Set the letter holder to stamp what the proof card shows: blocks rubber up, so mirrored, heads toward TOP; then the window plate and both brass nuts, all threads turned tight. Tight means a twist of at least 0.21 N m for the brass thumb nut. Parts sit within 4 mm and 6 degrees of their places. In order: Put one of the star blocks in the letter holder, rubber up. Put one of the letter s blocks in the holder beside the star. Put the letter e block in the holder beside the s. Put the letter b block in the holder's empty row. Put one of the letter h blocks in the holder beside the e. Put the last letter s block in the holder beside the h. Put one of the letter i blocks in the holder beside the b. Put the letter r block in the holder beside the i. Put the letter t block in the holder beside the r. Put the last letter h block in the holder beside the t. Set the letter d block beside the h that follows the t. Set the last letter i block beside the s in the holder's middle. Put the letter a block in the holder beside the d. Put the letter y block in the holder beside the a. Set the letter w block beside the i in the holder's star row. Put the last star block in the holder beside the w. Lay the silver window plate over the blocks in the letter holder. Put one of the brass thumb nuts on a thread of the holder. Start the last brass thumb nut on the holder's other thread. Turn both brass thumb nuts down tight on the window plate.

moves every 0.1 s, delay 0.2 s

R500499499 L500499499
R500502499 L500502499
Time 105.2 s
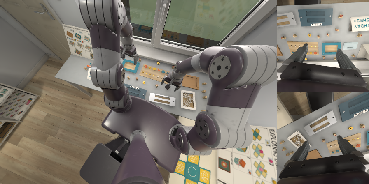C569 R556659321500600499413500550094e556544280 L483643367500600500413500549094e477538317

R500509498e500509500 L500509498e500509500
R500518498e500518500 L500517498e500518499
R500523498e500523500 L500522498e500523500
R500524499e500523502 L501523499e500522502
R500521499e500521501 L501522499e500521501
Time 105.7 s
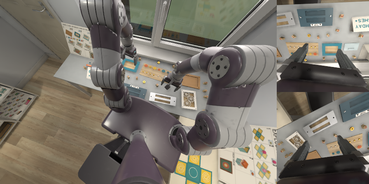C569 R556660321500600499413500550094e556545281 L483644367500600500413500549094e477538317

R500515499e500518497 L500515499e500519497
Re500510496 L500506499e499511496
R500501498 L500500498
hold
R501500499
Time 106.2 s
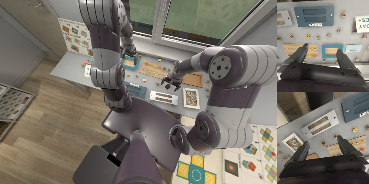C569 R556658321500600499413500550094e555544280 L483643367500600500413500549094e477538317

hold
B500500501
B501501507
B503502519
B505504534
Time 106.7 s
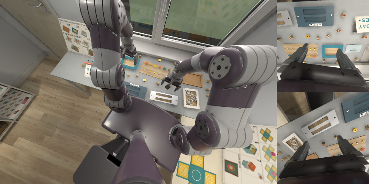C569 R556659321500600499413500550094e556544280 L483643367500600500413500549094e477538317

B507506547
B509507557
B510508565
B510509572
B510509575
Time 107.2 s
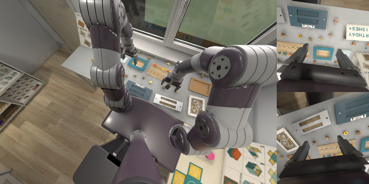C569 R556659321500600499413500550094e556544279 L483643367500600500413500549094e479538317

B511509575
B511509571
B510509566
B508507557
B506505546
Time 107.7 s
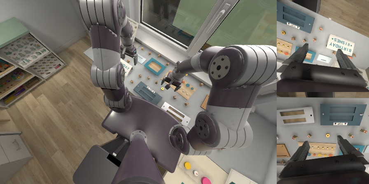C569 R556659321500600499413501550094e556544281 L483643367500600500413500549094e477538317

B505504534
B503503520
hold
hold
hold
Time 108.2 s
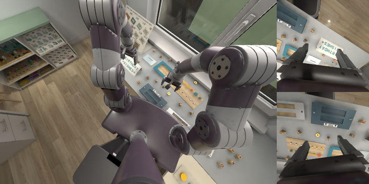C569 R556659320500600499413501550094e556544280 L483643367500600500413500549094e478538317

hold
hold
R514506490501501500494 L489508493500495500500
R529513479501501500483 L477518485500489500500
R541519469501501500500 L466527478500484500500
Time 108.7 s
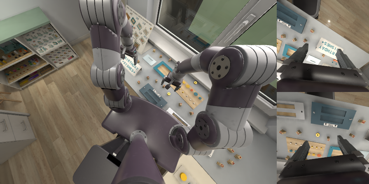C569 R556659320500600499413500550093e556544281 L482643367500600500413500549094e477538317

R550523463500502500489 L458533474500481501500
R554525461500503499500 L455536473500480501500
R554525461500503499491 L455537473500479501500
R555523459 L454537472500479501500
R555521459500502498492 L454535471501479501500
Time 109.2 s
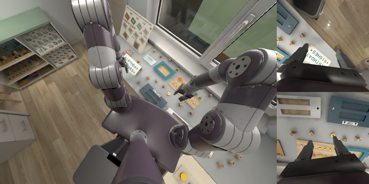C569 R581671304499600500415499553057e570548280 L462661356501600500402501519094e469542321

R556518457499503498500 L454533467501478501500
R556516456499503498494 L454529464500477502500
R556513455 L454524460500476502500
R556510455499502498497 L455517457500475501500
R556506454499503498500 L455503456500476501500
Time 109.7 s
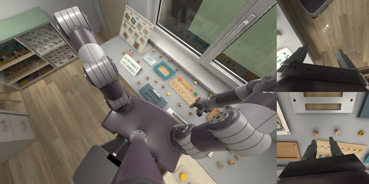C569 R610681282499600501418498557043e594555272 L437679339501600500402501478094e448553326

R556504452499503499497 L458491457500477501500
R556502452499502499500 L467486466499482501500
R556501453499502499497 L477487476499487501500
R556499454498503499500 L487492487
R555499454498503499500 L496497496499498501500
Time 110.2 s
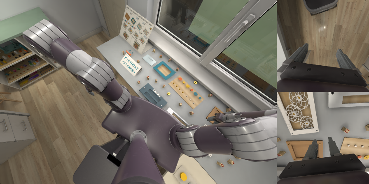C569 R639684259499600502420498560034e612562254 L417678319501600501418501442094e432554311

R556501454
R555504454499502498500
R554510455499503498500
R550514458499503499500
R541514466 L499500500
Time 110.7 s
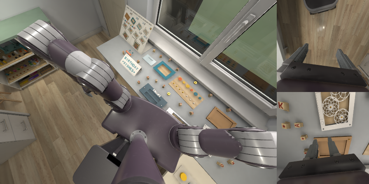C569 R668686235499600501423499564034e624572237 L415676317500600500421500439094e431552308

R529510475499501499500
R515505486
hold
R501499500
hold
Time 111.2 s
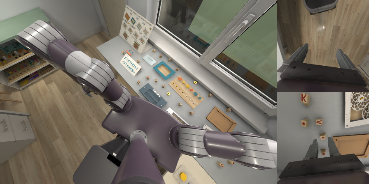C569 R684691222499600501425498566034e631590229 L415676317500600500420500439094e431552308

hold
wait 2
R499499501
R499498501
hold
hold
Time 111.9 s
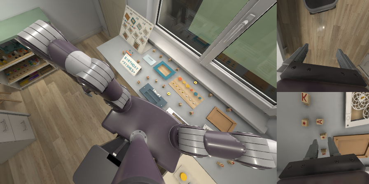C569 R684691222499600500425499566034e631590229 L415676317500600500420500439094e431552308

hold
R499508500
R498517499
R498521499
R498520499
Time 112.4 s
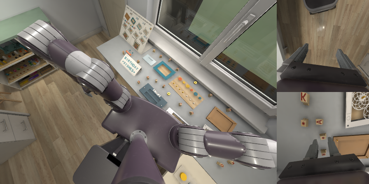C569 R684694222499600500425499566034e632590229 L415676317500600500420500439094e431552308

R498519500
R499517500
R500511500
R500506500
hold
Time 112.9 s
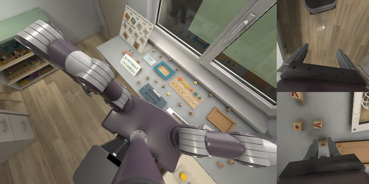C569 R683704222499600500425499566034e633599228 L415676317500600500420500439094e431552308

R499500500500500499466
hold
hold
hold
R500496500
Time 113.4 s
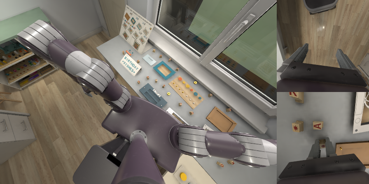C569 R683705222500600500425500566021e633600228 L415676317500600500421500439094e431552308

R500483500
R499468501
R492456506500498501500
R483453514500495501500
R469467527500492501500
R456485538500488501500
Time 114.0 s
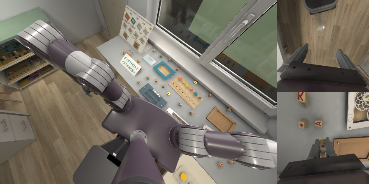C569 R682694222501600500424500565021e631589229 L415676317500600500421500439094e431552308

R449496543500486501500
R447499545500486501500
R447499544501486502500
R447500544501486502500
R447500544501486501500
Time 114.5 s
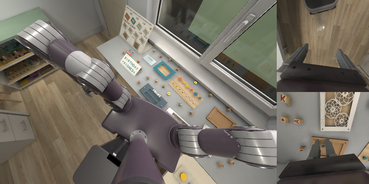C569 R661685241501600499412501548021e621569240 L415676317500600500421500439094e431552308

R448500544501486501500
R447500544500485501500
R448500544500485501500
R447500544501486501500
R446500543501486501500
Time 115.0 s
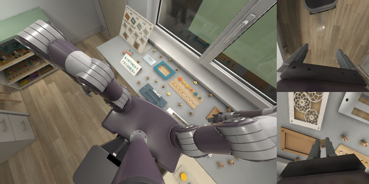C569 R636685262501600500404501527021e610562257 L415676317500600500421500439094e432552308

R446500541501486501500e472495537 Le501500500
R444500540501485502500
R443500537501485502500
R441500535501486501500
R440499533500486501500
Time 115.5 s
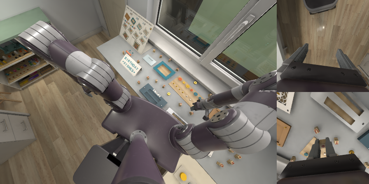C569 R605685286501600500400501498021e595559276 L415677317500600500420500439094e432553308

R439498531500485501500
R438498528500485500500
R437498526500486500500
R437498526500486501500
R436499523500486501500
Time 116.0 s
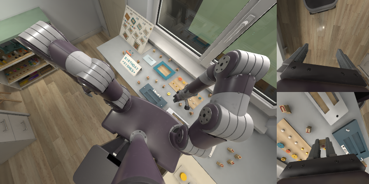C569 R573685302500600500404500472021e570559292 L415677317500600500421500439094e432553308

R435503522500486501500
R436506523501486501500
R438512522501486502500
R442516520500487502500
R453515516500490502500
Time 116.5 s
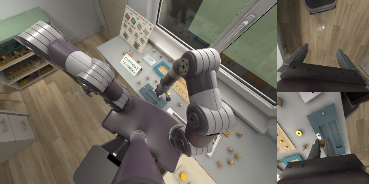C569 R540686316502600500414501449021e544562296 L415677317500600500420500439094e432553308

R467511511500493501500
R483506506501496501500
hold
hold
hold
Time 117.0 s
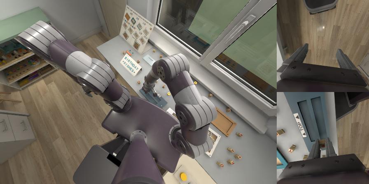C569 R519693323501600500423501436021e530571298 L416677317500600500420500439094e433553307

hold
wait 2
R501500498
hold
R501499499
hold
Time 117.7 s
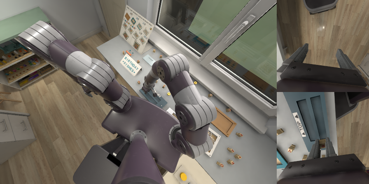C569 R519693323500600500424500436021e530571298 L415677317500600500420500439094e432553307

hold
R501501499
R501503498
R502504497
R501504498
R501505499
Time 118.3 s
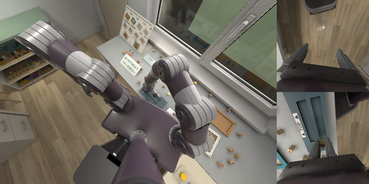C569 R519694323500600500424500436021e530571298 L415677317500600500421500439094e432553307

R501505499
R501505499
R500505500
R500505500
R500505500
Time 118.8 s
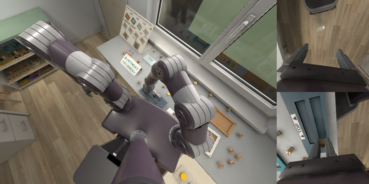C569 R520696322500600500424500436021e529574299 L415677317500600500420500439094e432553307

R501505499
R501505499
R500505500
R499505501
R500505501
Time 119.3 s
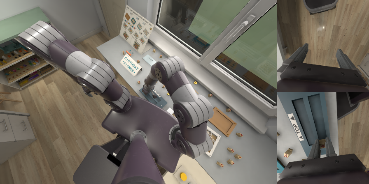C569 R520700322500600500424500436021e529576300 L415677317500600500421500439094e432553307

R500504500
R501502499500500500511
hold
hold
hold
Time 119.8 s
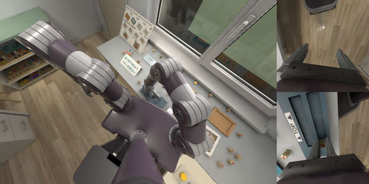C569 R519702323500600500424500436022e528579301 L415677317500600500420500439094e432553307

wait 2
R500482500
R502465500500503500500
R509459503500517500500
R517464508500534501500
R524476511499546501500
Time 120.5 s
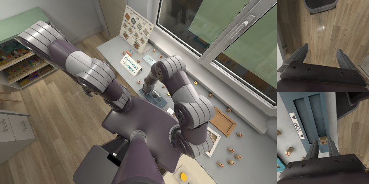C569 R519697323500600500423500436032e530572299 L415677317500600500421500439094e433553307

R527490512499551500500
R528497514499554500500
R527499514500554500500
R527501513500553500500
R527502512500554500500
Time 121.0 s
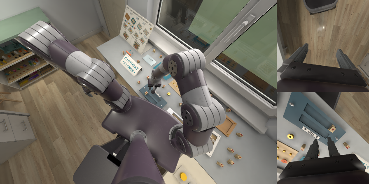C569 R531685329500600500401500514032e540565298 L415677317500600500420500439094e432553307

R528504513500554500500
R528506513500553500500
R527509513500554500500
R527511513501554500500
R527513512501553499500
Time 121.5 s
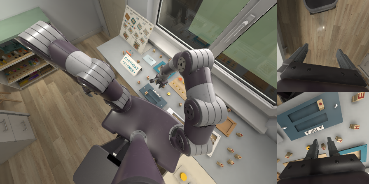C569 R545687336499600499458500591032e549568302 L415677317500600500420500439094e432553307

R525514512500550499500
R521512510500541500500
R515508507501529500500
R508503503501515500500
R503500500501505499500
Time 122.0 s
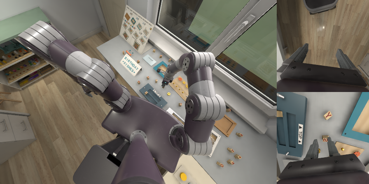C569 R557693342500600499542501591032e558576307 L415677317500600500420500439094e432553307

hold
hold
R499511499
R499522498
R500524498
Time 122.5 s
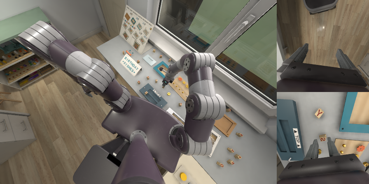C569 R560695344500600500559500580032e559577308 L415677317500600500420500439094e432553307

R501519499
R501511500
R500505499
R500502499
R500500499500500500468
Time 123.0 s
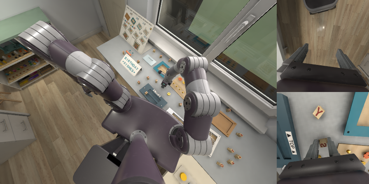C569 R560705344500600500559500581032e559586311 L415677317500600500420500439094e432553307

hold
hold
hold
R501497499
R501484499
R500470499500498501500
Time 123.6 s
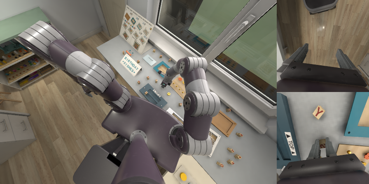C569 R560706344500600500559500581021e559586311 L415677317500600500421500439094e432553307

R496458496500490500500
R491455493500480500500
R484467488499467500500
R479481486499456500500
R478492485499452500500
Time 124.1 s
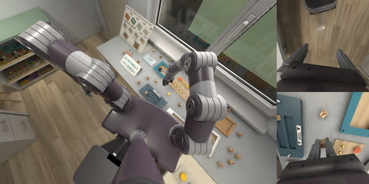C569 R558690342500600501547499588021e557573305 L415677317500600500421500439094e432553307

R477497484499450500500
R477499484500450500500
R478500484500451500500
R478501485500451500500
R478503484499451500500
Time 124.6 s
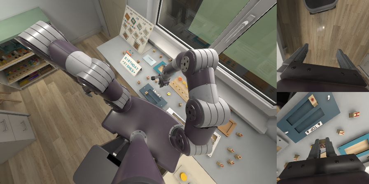C569 R547685335500600500462500592021e550566301 L415677317500600500421500439094e432553307

R478504485500451500500
R478506485500450500500
R478508485500450500500
R478509485499451500500
R478510485500452500500
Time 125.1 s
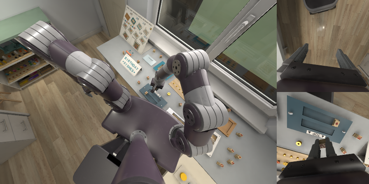C569 R535687327500600501403500525021e541566298 L415677317500600500420500439094e432553307

R479510485500454500500
R484507488500464501500
R489505492500475501500
R495503496500486500500
hold
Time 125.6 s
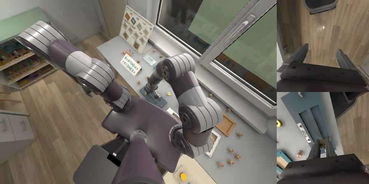C569 R524692320500600500416500445021e533569297 L415677317500600500420500439094e433553307

hold
hold
R501502499
R501504499
R500505499
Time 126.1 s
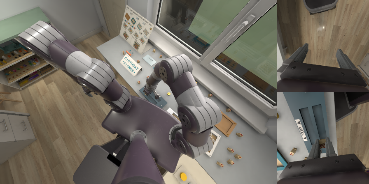C569 R522693319500600500424500435021e531570297 L415677317500600500420500439094e432553307

R500505500
R501505500
R501505499
R501505499500499501500
R500505500
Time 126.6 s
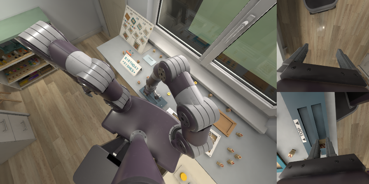C569 R522696319500600500424500436021e531572298 L415677317500600500420500439094e432553307

R500505500
R500505500
R501505499
R501505499
R500505500
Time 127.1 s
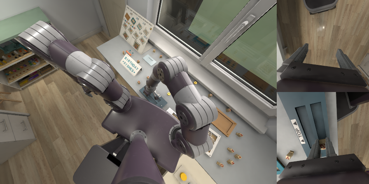C569 R522699319500600500424500435021e531575299 L415677317500600500421500439094e432553307

R500505501
R500505500
R500504499500500500511
R500502500
hold
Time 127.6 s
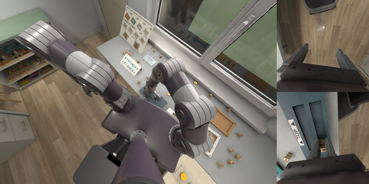C569 R522702319500600500424500435021e530577300 L415677317500600500420500439094e432553307

hold
hold
hold
hold
hold
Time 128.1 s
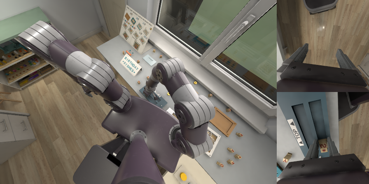C569 R522702319500600500424500435032e530578300 L415677317500600500421500439094e432553307

R501484499
R500469500500498500500
R496460508500489500500
R491460518500479499500
R484473529500467499500
R479489538500457500500
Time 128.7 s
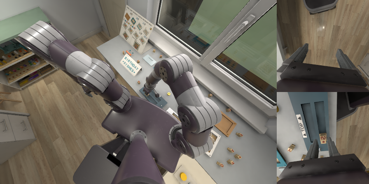C569 R521692321499600500429500430032e531569297 L415677317500600500421500439094e432553308

R477501542500451500500
R478507542500451500500
R478514541501452500500
R479520539501455500500
R484519531501464500500
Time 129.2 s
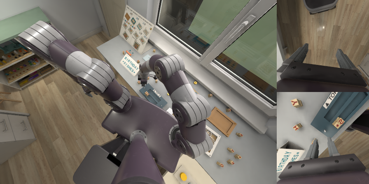C569 R510686340500600499498499400032e528574301 L415677317500600500420500439094e433553307

R489514521501475500500
R494507510502487501500
R498502503
hold
hold
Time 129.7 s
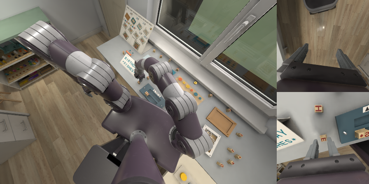C569 R503695354500600499553500415032e524591307 L416677317500600500421500439094e433553307

R501511498500500500500
R501522497500499500500
R501523498
R500518499
R501512499
